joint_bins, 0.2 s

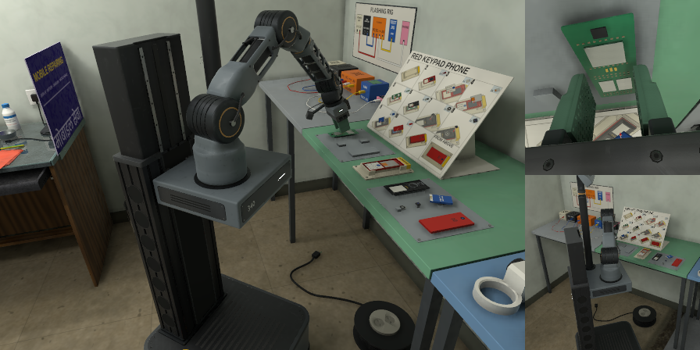R joints -78 48 86 -23 31 -127, 216 558 38, 26 24 -94, -68 73 0, 36. Torso joints 523. Base. Camera 617 -696 540, -46 75 -48, 87 50 -6

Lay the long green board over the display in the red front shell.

128 131 128 126 126 130 99 128 128 128 128
